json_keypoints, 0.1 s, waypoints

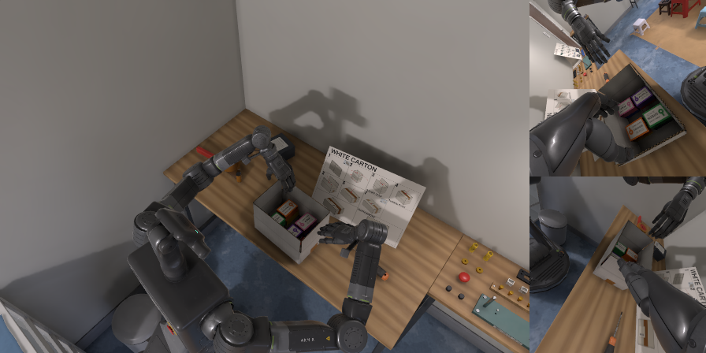R 504 -197 1043, 0 -14 -99, 0 99 -14, 29, tips 56 104 74, 26 144 97, 4 153 102, -17 144 97, -40 123 85. L 527 162 1063, 3 10 -99, -10 99 9, 76, tips 15 -2 124, 21 -92 125, 4 -92 125, -12 -93 121, -28 -95 107. Base. Camera -87 -523 2273, 39 49 -78, 75 -66 -3
{"right": {"points": [504.5, -180.4, 1161.4, 504.1, -221.6, 1046.0, 504.3, -172.9, 1039.1], "thumb": [55.6, 104.0, 74.4], "index": [26.3, 143.7, 96.9], "middle": [4.0, 152.8, 102.3], "ring": [-17.5, 144.4, 97.2], "little": [-39.9, 122.5, 85.3]}, "left": {"points": [523.7, 150.3, 1182.4, 522.5, 209.3, 1067.5, 531.9, 114.3, 1058.5], "thumb": [15.3, -1.5, 124.4], "index": [21.0, -92.3, 125.3], "middle": [4.2, -92.5, 125.3], "ring": [-12.4, -93.2, 121.4], "little": [-27.5, -94.7, 107.1]}, "base": [0.0, 0.0, 0.000]}

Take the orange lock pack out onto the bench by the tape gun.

{"right": {"points": [503.2, -180.8, 1162.1, 502.8, -222.4, 1046.7, 503.0, -172.5, 1039.7], "thumb": [55.6, 103.6, 74.7], "middle": [4.0, 152.9, 102.2], "ring": [-17.6, 144.4, 97.2], "little": [-39.9, 122.5, 85.4]}, "left": {"points": [522.0, 150.1, 1183.0, 520.7, 209.3, 1068.2, 530.4, 114.8, 1059.0], "thumb": [15.0, -1.4, 124.6], "index": [20.3, -92.3, 125.3], "middle": [4.1, -91.7, 125.3], "ring": [-12.5, -93.0, 121.4], "little": [-27.7, -94.9, 107.2]}, "base": [8.3, 5.2, 0.065]}
